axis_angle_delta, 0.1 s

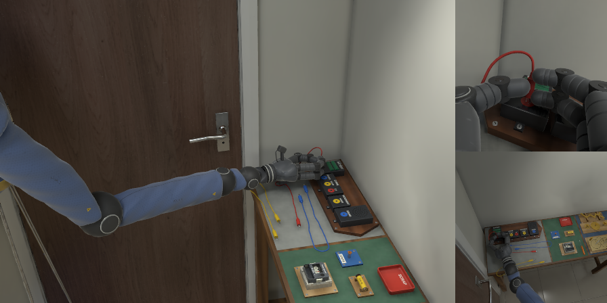R 1081 40 62, 100 5 -5, 6 -99 14, 1, tips 0 -13 160, 15 11 162, -15 11 161. Base. Camera 309 -1303 1092, 27 80 -54, 94 -34 -4

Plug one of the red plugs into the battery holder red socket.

position: -0.2 -0.1 0.1; rotation: 0.12 -0.99 0.05 0.4; gripper: 0.0; thumb: 0.0 2.0 -1.5; index: 0.0 -1.9 -1.3; middle: 0.0 -1.9 -1.1
